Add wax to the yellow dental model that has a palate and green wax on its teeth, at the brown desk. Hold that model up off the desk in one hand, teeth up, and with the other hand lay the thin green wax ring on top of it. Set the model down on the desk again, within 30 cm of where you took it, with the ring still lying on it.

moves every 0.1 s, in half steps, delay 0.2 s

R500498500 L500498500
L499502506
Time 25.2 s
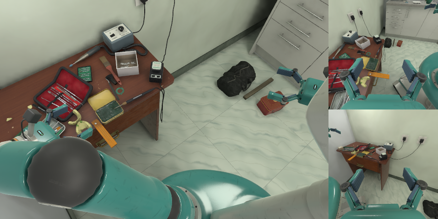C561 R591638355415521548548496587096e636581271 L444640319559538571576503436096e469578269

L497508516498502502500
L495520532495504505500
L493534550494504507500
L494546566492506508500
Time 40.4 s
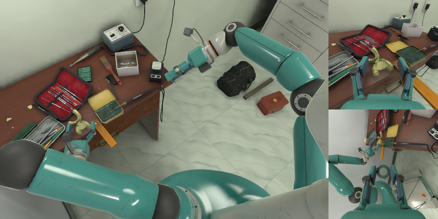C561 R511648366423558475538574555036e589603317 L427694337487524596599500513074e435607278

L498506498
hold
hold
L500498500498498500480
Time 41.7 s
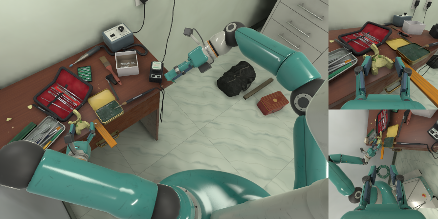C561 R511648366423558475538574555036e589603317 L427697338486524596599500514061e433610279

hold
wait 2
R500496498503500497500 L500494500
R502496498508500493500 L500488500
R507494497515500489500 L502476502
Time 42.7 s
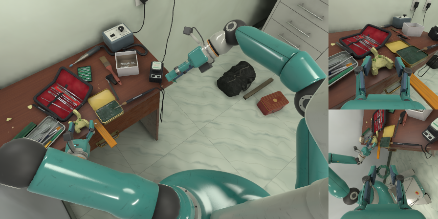C561 R512647365427566481543566562036e589599314 L427692338487525596599500513061e436606279

R513490497531500478500 L570458552502526500500
R513488497531500478500 L582462553502530500500
R511488496530500476500 L589464552500532500500
R511490494530500476500 L594466549500534500500
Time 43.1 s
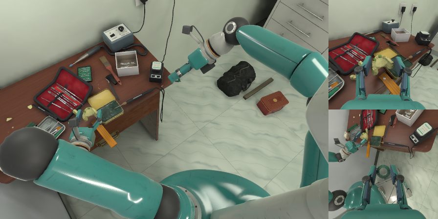C561 R515646365439579496551543574036e589592306 L438683347501525597600500499061e444597282

R513490495529498478500 L597466542500534500500
R511490496525498481500 L599466534500534498500
R509490498522500484500 L602466529502534498500
R507492497517500489500 L604466521502534500500
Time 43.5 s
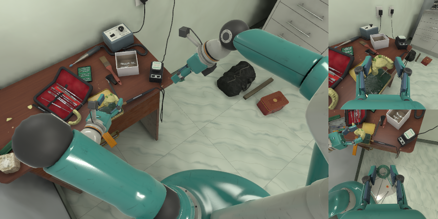C561 R518644364454587517556513582036e589585297 L461675359527525593596500472061e453591287

R505496497510500492500 L606466513500534500500
R502502498 L607466505500536500500
R500508502 L604466501500536500500
R500516502 L604466492500534498500
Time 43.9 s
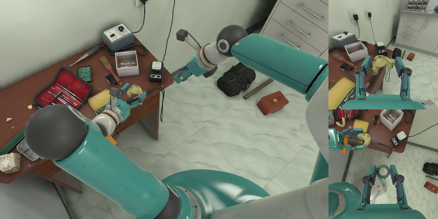C561 R519643363461588526556501583036e589583294 L481669363547525585587500451061e458587288

R500520500 L603464486500534498500
R498520500 L594468482500532500500
R498518500 L578472482500528500500
R500512500 L554480485500520498500
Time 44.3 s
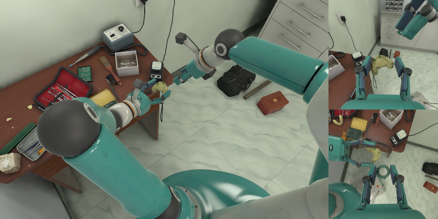C561 R519646364461588526556500583036e589584295 L504662362567524570572500431061e464584288

R500504500 L533486491502512498500
R500500500 L515492495
L505496497500502500500
hold
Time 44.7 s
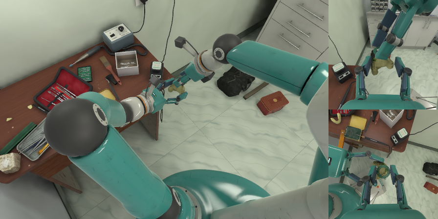C561 R519650364461588526556500583036e588584296 L517658359577524559560500420061e467582288

hold
R500504498
R500510498
R500514498
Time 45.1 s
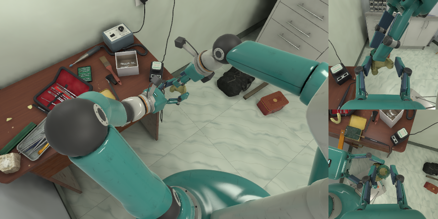C561 R519650364461588526556500583036e588584296 L518658359578524558560500420061e468582288

R500514498502500500500
R500512500
R502506500
hold
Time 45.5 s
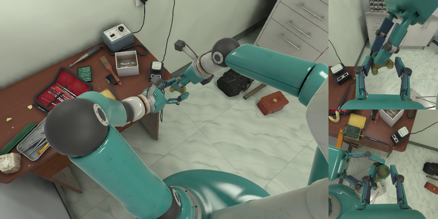C561 R519653364461588527556500583036e588584296 L518658359578524558560500420061e468582288

R500498498
hold
hold
R500498500500500500510
R500498500500500500509
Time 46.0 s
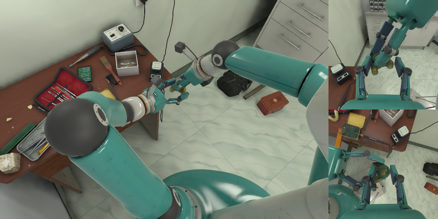C561 R519654364461588527556500583036e588585296 L518658359578524558560500420061e468582288

hold
hold
hold
hold
R500496498
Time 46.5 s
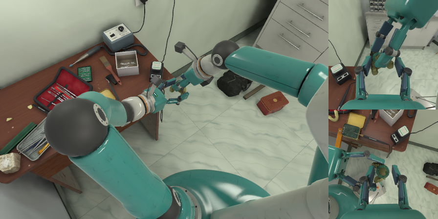C561 R519654364461588527556500583045e588585296 L518658359578524558560500420061e468582288

R500488498
R503476497
R513458488
R525442481500500500540
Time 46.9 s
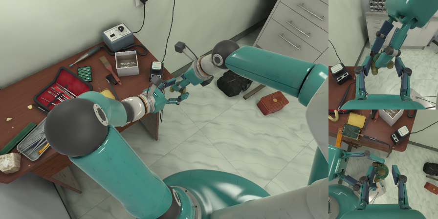C561 R520653364461588527556500583045e589584296 L518658359578524558560500420061e468582288

R527444479500500500540
R524456483500500500540
R512476490498500500540
R505490497500500500540
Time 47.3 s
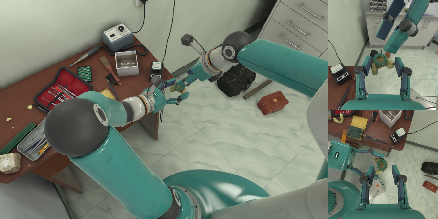C561 R524643361461588527556500583046e593581291 L518657359578524558560500420061e468582288

R500498500500500500531
hold
hold
hold
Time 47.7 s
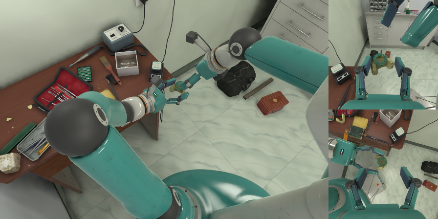C561 R526640359461588527556500583092e595580290 L518658359578524558560500420061e468582288

L489502502500496500500
L476506505500492500500
L457512511500486500500
L437516515500478500500
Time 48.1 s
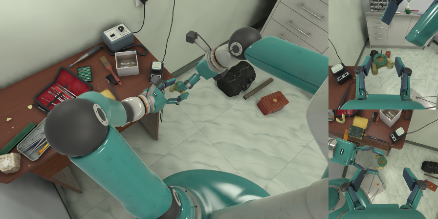C561 R526640360461588527557500582096e595580290 L517658359577524559561500421061e467582288

L419522515500472500500
L409526515500470500500
L403526511500468500500
L403528505500468500500
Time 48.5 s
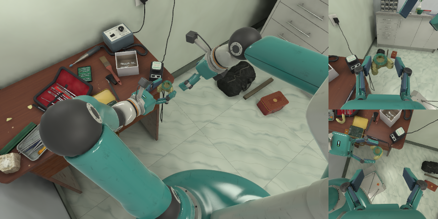C561 R526640360461588527557500583096e594580290 L504662362568524570572500430061e464584288

L404526497500468500500
L406526491500468500500
L405526485500470500500
L406528481498470502500
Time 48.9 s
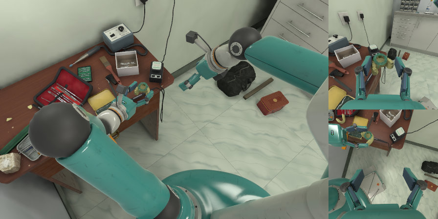C561 R526640360461588527556500583096e595580290 L482668363549524584586500449061e458588288

L407526475500468502500
L408526469500468500500
L410526462500470500500
L413526458500470500500
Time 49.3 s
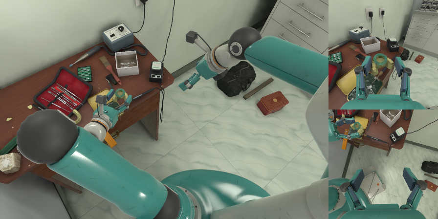C561 R526640360461588527556500583096e595580290 L462675359529524593596500470061e452591286

L416526453500470500500
L419526449500470500500
L427528449500472500500
L437530451500474500500
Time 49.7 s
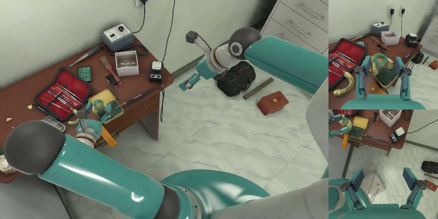C561 R526640360461588527556500583096e595580290 L442681350507524597600500493061e445596283

L454534459500480500500
L472536471500488500500
L485536484498494500500
L495532493
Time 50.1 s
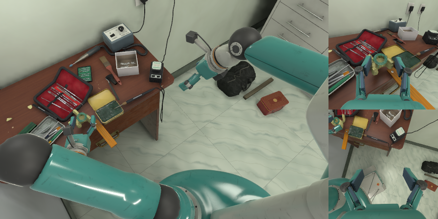C561 R526640360461588527556500583096e595580290 L429688340489524596599500511061e439602279

L500524498
L500514498
L500506500
L500502500
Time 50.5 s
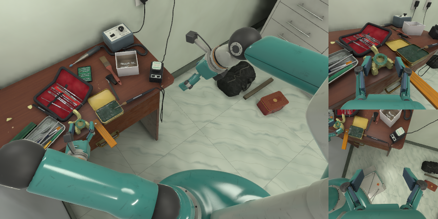C561 R526640360461588527557500583096e595580290 L427696338487525596599500514061e434609279

hold
hold
L500500500500500500514
hold
hold
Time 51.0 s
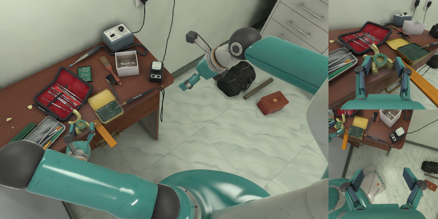C561 R526640360461588527557500583096e594580290 L427697338487525596599500514061e433610279

hold
hold
hold
L500494498
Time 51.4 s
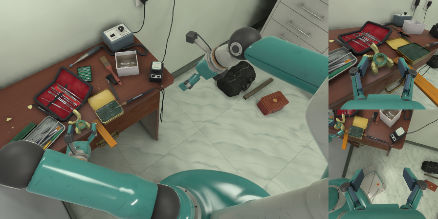C561 R526640360461588527557500583096e594580290 L427697338487525596599500514075e433611279

L500486498
L500474498
L499460496
L495446495
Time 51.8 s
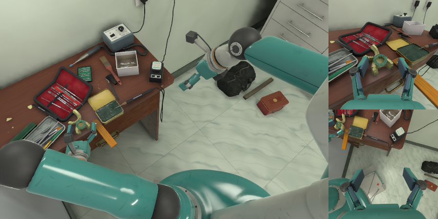C561 R525640360461588527557500583096e594580290 L427695337487525596599500514075e433609279

L490432498
L486422499500500500521
L482420500
L482430500
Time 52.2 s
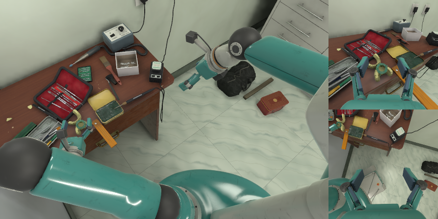C561 R525640360461588527557500583096e594580290 L425683337486525596599500514075e441599277

L488450499
L494472499
L498488500
L498496500
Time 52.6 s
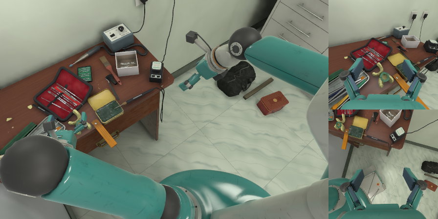C561 R526640360461588527557500583096e594580290 L422670337487525596599500514096e452588274

hold
hold
L500498500
hold
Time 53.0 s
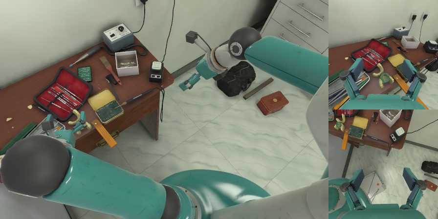C561 R526640360461588527557500583096e594580290 L422670337487525596599500514096e453587273

hold
hold
hold
hold
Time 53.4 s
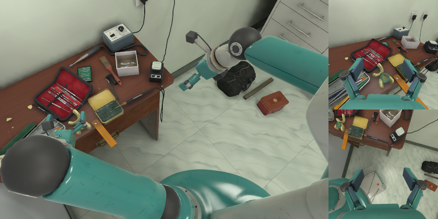C561 R526640360461588527557500583096e594580290 L422670337487525596599500514096e453587273

done
